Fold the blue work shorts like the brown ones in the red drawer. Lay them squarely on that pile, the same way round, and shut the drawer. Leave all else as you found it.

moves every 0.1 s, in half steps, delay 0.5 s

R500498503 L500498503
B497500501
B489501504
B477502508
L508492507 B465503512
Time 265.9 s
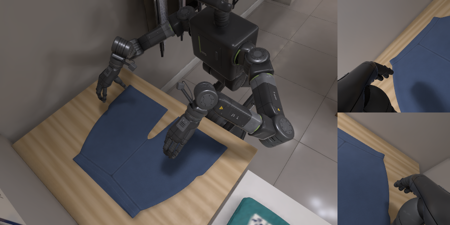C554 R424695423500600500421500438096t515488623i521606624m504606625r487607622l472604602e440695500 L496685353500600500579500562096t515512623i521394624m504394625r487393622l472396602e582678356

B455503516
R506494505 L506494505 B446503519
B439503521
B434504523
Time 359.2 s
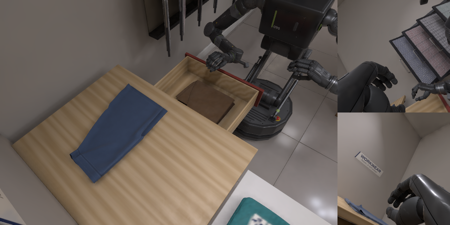C554 R542717478424531443474405482003t515539623i521557625m504558625r488557621l473559609e560734586 L624682432437557553544582463043t515482624i521424626m504424625r487424622l472421610e723709427

R457496526506514488500t499502500i500496500m500497500
R467494523505512491500t500503499i500498500m500499500
R478496517504508495500t501511496i500495498m500497499e491490502
R489496509t502521491i499490495m500495497e492494499
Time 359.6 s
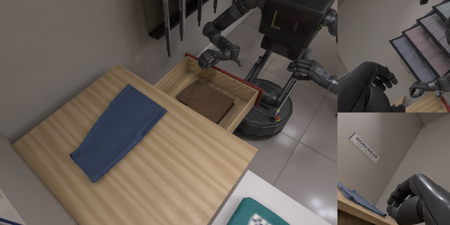C554 R529716482420543457462410480000t516541624i521555625m504554625r488553621l473554609e557733584 L624682432437557553544582463043t515482624i521424626m504424625r487424622l472421610e723709427

R496498505500502500500t501513495i499494497m500497498e494496499
Rt500502499i500498499m500501500
Ri500498500
Rm501500500
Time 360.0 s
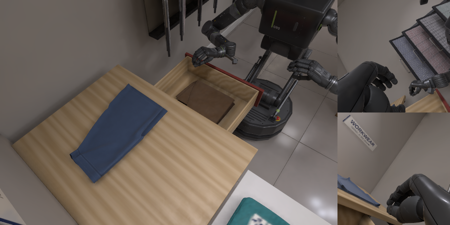C554 R522716487420550466454413480000t515543624i521553626m504552625r488551621l473553609e555731584 L624682432437557553544582463043t515482624i521424626m504424625r487424622l472421610e723709427

Rm500499500
hold
R501498502i500498499
hold
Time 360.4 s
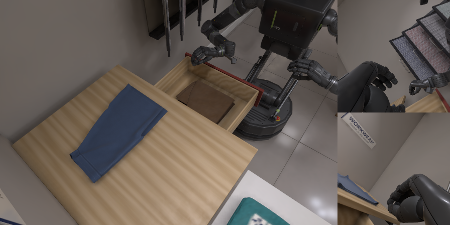C554 R522716487420550466454413481000t515544623i521555626m504552625r488551621l473553609e554731584 L624682432437557553544582463043t515482624i521424626m504424625r487424622l472421610e723709426

Ri500497499
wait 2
Re514512499
R501498502e539532498
Ri499498499e562550495
Re574554491
Re579552487
Re583548484
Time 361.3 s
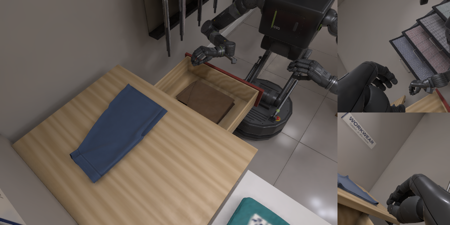C554 R522716487420550466454413481000t515544624i522554626m504551625r488551621l473553609e555731584 L624682432437557553544582463043t515482624i521424626m504424625r487424622l472421610e723709426

Re587544478
Re586540474
Re560526479
hold
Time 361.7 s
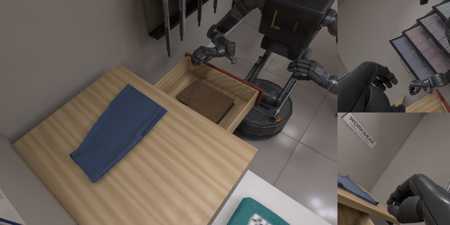C554 R522715487420550466454413481000t515544624i521554626m504551625r488551621l473553609e568741583 L624682432437557553544582463043t515482624i521424626m504424625r487424622l472421610e723709426

hold
hold
R499500516499504498500
R500500530500506497500
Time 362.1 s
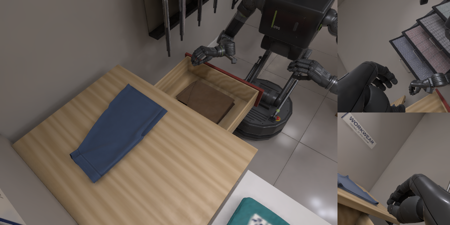C554 R522716487420550467454414481000t515544624i521554626m504551625r488551621l473553609e584749578 L624682432437557553544582463043t515482624i521424626m504424625r487424622l472421610e723709426

R502500549500510497500
R502500562500512497500
R500500568500514497500
R497500568500516497500
R493500563500516497500
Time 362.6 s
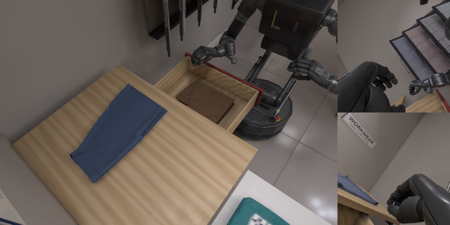C554 R522716489420550468453414481000t515544624i521554626m504551625r488551621l473553609e585749579 L624682432437557553544582463043t515482624i521424626m504424625r487424622l472421610e723709426

R490500563500516497500e511492534
R489500561502514496500
R486500561502514496500
R482500559502514496500
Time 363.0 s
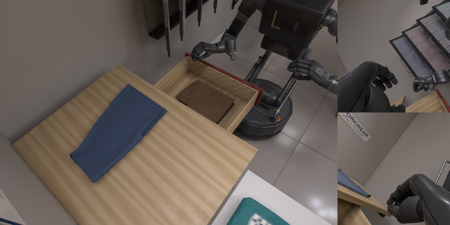C554 R522716501419552474450415485000t515544624i521554626m504551625r488551621l473553609e590749587 L624682432437557553544582463043t515482624i521424626m504424625r487424622l472421610e723709426

R478500557500516497500
R476500554500516497500
R475500552500516497500e499492518
R469498552500514497500
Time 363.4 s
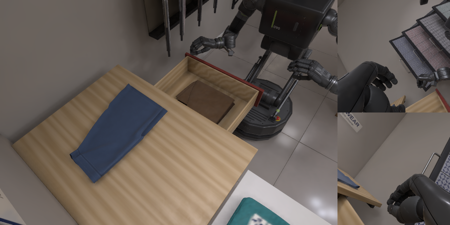C554 R521716512418554482447416489000t515544624i521554626m504551625r488551621l473553609e592747592 L624682432437557553544582463043t515482624i521424626m504424625r487424622l472421610e723709426

R467498548500512497500
R464498548
R463500547
R464500545e492474542
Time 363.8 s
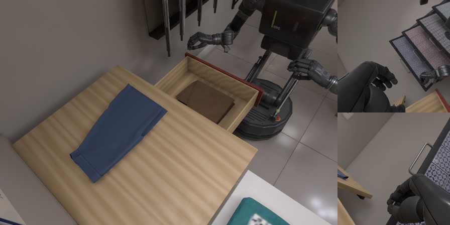C554 R516717525418556491444417495000t515544624i521554626m504551625r488551621l473553609e594745598 L624682432437557553544582463043t515482624i521424626m504424625r487424622l472421610e723709426

R469500539e494476538
R476498531
R483498521
R491500512
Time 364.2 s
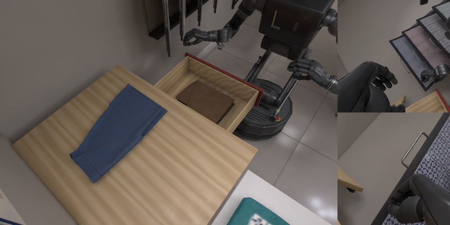C554 R510717535418557497443418498000t515544624i521554626m504551625r488551621l473553609e593742604 L624682432437557553544582463043t515482624i521424626m504424625r487424622l472421610e723709426

hold
hold
R500498500
hold
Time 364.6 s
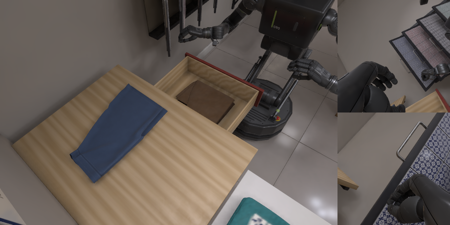C554 R504717542418557497443418498000t515544624i521554626m504551625r488551621l473553609e592739610 L624682432437557553544582463043t515482624i521424626m504424625r487424622l472421610e723709427

R498498501
R496498501
R493498500
R492500499
R490500500
R490498500
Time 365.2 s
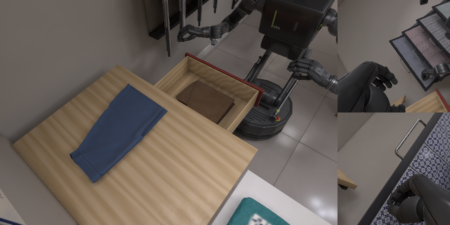C554 R503717543418557497443418498000t515544624i521554626m504551625r488551621l473553609e592738610 L624682432437557553544582463043t515482624i521424626m504424625r487424622l472421610e723709426

R492498499
R492498499
R492500499
R491498502
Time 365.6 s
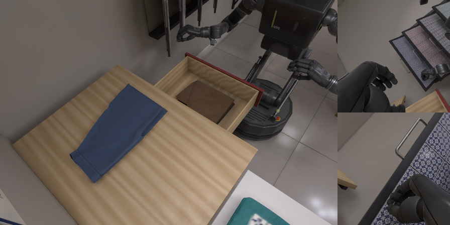C554 R502717543418557497443418498000t515544624i521554626m504551625r488551621l473553609e591738610 L624682432437557553544582463043t515482624i521424626m504424625r487424622l472421610e723709426

R493500500
R492500499
R492500499
R492498499
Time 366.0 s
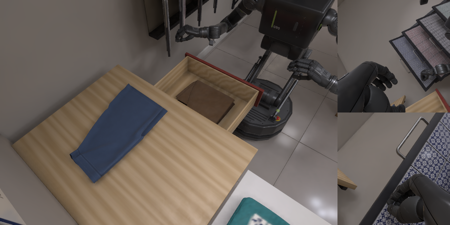C554 R500717543418557497443418498000t515544624i521554626m504551625r488551621l473553609e590738609 L624682432437557553544582463043t515482624i521424626m504424625r487424622l472421610e723709426

R491498502
R491498502
R490498500
R492498499
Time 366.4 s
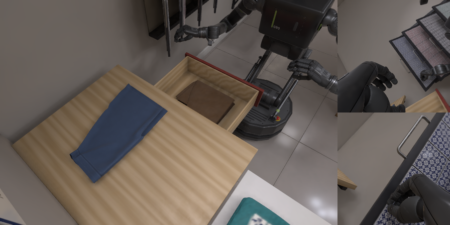C554 R498717542418557497443418498000t515544624i521554626m504551625r488551621l473553609e588738609 L624682432437557553544582463043t515482624i521424626m504424625r487424622l472421610e723709427

R492500499
R493500500
R493498500
R492498499
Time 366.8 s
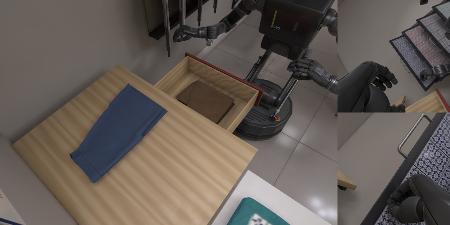C554 R496717542418557497443418498000t515544624i521554626m504551625r488551621l473553609e587738608 L624682432437557553544582463043t515482624i521424626m504424625r487424622l472421610e723709426

R490498500
R490498500e488494501
R493498500
R493498500
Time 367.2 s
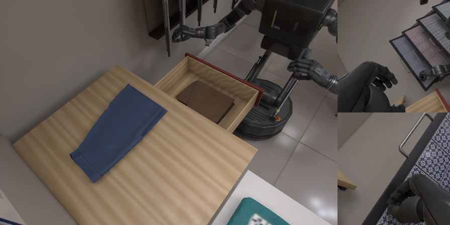C554 R495717542418557497443418498000t515544624i521554626m504551625r488551621l473553609e586738608 L624682432437557553544582463043t515482624i521424626m504424625r487424622l472421610e723709426

R493500500
R490498500
hold
hold
